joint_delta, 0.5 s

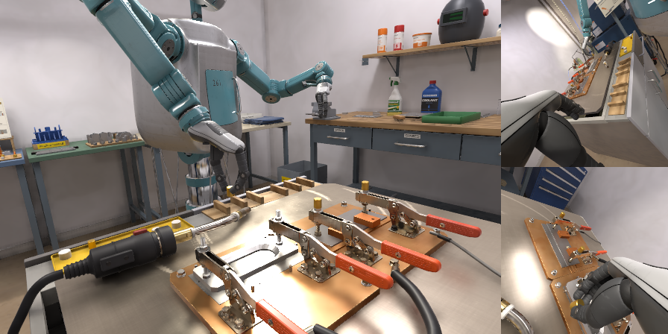R joints -24 115 -24 117 -3 -18 117, 376 -463 929, -1 -1 -100, 100 -3 -1, 8, tips 15 36 125, 24 58 125, 7 60 125. L joints 25 53 -11 102 97 -82 -55, 424 285 1004, 4 -17 -98, -24 96 -18, 96, tips 15 12 123, 21 -106 124, 4 -106 125. Torso joints 370. Base. Camera 670 -1003 1119, -40 88 -24, 92 40 -6

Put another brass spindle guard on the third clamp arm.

R263671706329723504611492t501509497i499496498m500496498 L499500501501501500500500
